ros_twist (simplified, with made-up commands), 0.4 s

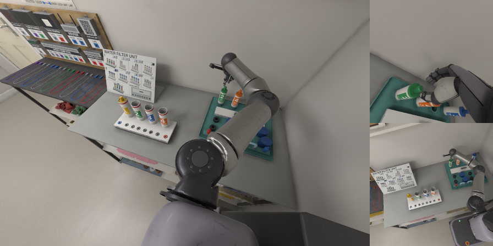R 37 -762 194, 0 1 -100, -37 -93 -1, 26, tips 13 20 105, 20 59 106, 5 59 105, -8 34 55. Base. Head -71 54. Camera 72 -72 668, 19 -55 -82, -95 -32 0

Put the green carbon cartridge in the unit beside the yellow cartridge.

twist: {linear: {x: -0.002, y: 0.000, z: -0.002}, angular: {x: 0.00, y: 0.00, z: 0.00}}
gripper: {position: 0.027}
thumb: {thumb_x: 0.000, thumb_y: 0.000, thumb_z: 0.000}
index: {index_x: 0.000, index_y: 0.000, index_z: 0.000}
middle: {middle_x: 0.000, middle_y: 0.000, middle_z: 0.000}
ring: {ring_x: 0.000, ring_y: 0.000, ring_z: 0.000}
cmd_vel: {linear: {x: 0.000, y: 0.000}, angular: {z: 0.000}}
head: {pan: 0.00, tilt: 0.00}
